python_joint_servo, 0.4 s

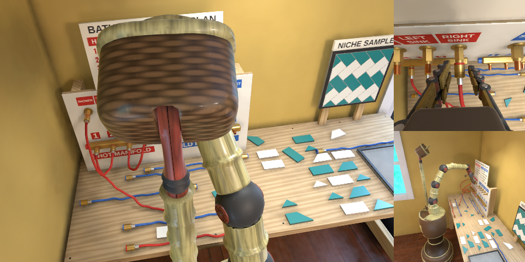R joints -14 16 9 76 -11 58 30, 731 122 343, 38 -8 -92, -20 -98 1, 38. Torso joints 173. Base. Camera -318 268 1057, 73 -27 -62, -37 -93 -3
arm.servo_j([-0.237, 0.277, 0.164, 1.330, -0.200, 1.015, 0.516])
arm.gripper.move(0.038)
torso.move(0.173)
base.move(0.000, 0.000, 0.000)

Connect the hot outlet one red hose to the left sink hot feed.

arm.servo_j([-0.247, 0.199, 0.157, 1.376, -0.234, 1.070, 0.641])
